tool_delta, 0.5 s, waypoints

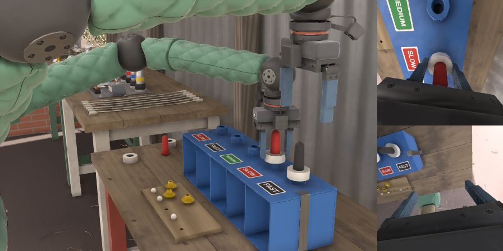R 205 212 794, 0 100 0, 37 0 -93, 110. L 216 420 1114, 0 100 0, 99 0 12, 53. Base. Camera 611, -1 29 96, 100 2 0

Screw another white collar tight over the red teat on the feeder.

R500500500 L500499501500500595490 B500500500
